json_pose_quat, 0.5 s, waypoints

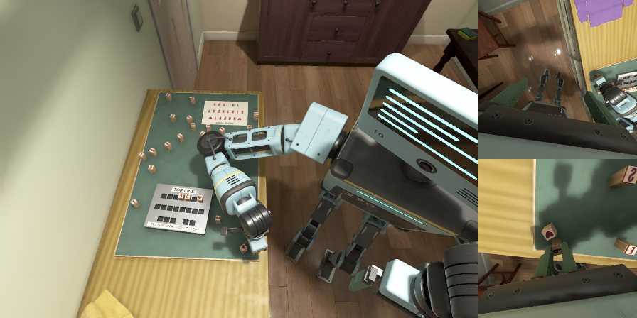R 362 -280 45, 1 0 -100, -64 -77 -1, 17. L 432 10 446, 0 0 -100, 0 -100 0, 110. Base. Camera 596 -184 949, -46 -29 -84, -54 84 0
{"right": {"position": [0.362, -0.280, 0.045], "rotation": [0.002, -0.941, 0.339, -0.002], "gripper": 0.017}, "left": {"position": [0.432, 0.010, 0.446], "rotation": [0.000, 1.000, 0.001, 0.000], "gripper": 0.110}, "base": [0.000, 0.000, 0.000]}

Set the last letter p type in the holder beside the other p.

{"right": {"position": [0.362, -0.280, 0.075], "rotation": [0.002, -0.942, 0.335, -0.002], "gripper": 0.000}}
